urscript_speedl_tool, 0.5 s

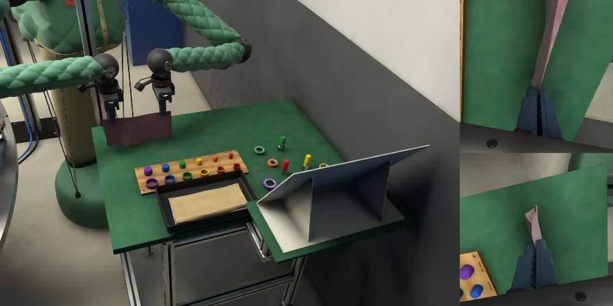R -359 860 1176, 0 100 0, -36 0 93, 2. L -189 861 1240, 0 100 0, -36 0 93, 2. Base. Camera 1771, 5 64 76, 100 -7 0

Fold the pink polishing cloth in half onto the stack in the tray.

speedl(in_tool([0.000, 0.000, -0.008, 0.00, 0.00, 0.00]), a=5) # right
rq_move(246) # right
speedl(in_tool([0.000, 0.000, -0.010, 0.00, 0.00, 0.00]), a=5) # left
rq_move(246) # left
set_base([0.000, 0.000, 0.000])
